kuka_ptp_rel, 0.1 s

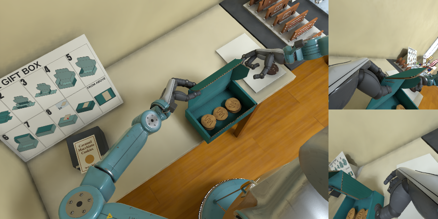R joints 97 63 -132 99 30 24 135, 476 -194 86, -15 94 -29, 95 6 -31, 39, tips 9 11 116, 15 85 118, 6 43 74. L joints 87 49 -103 107 135 -5 17, 485 31 158, -25 -88 -41, -97 25 5, 4, tips 16 -29 124, 22 -49 125, 4 -47 124. Torso joints 293. Base. Camera 161 284 900, 38 -16 -91, -50 -86 -6

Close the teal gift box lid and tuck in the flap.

R: PTP_REL {A1 0.34, A2 0.25, A3 0.23, A4 -1.19, A5 -2.55, A6 2.39, A7 1.09}
R: GRIP(40.8)
L: PTP_REL {A1 -0.14, A2 0.00, A3 0.07, A4 -0.02, A5 -0.02, A6 -0.01, A7 -0.06}
L: GRIP(0.0)
